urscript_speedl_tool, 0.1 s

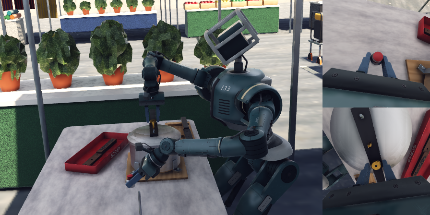R -67 592 1737, 0 100 1, -100 0 -1, 34. L -151 713 1386, -74 67 7, 9 0 100, 31. Base. Camera 793, -1 30 96, 100 5 0

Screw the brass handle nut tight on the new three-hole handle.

speedl(in_tool([0.000, 0.000, 0.000, -0.04, 0.03, -2.10]), a=5) # right
rq_move(175) # right
speedl(in_tool([0.000, 0.000, 0.000, 0.00, 0.00, 0.00]), a=5) # left
rq_move(255) # left
set_base([0.000, 0.000, 0.00])
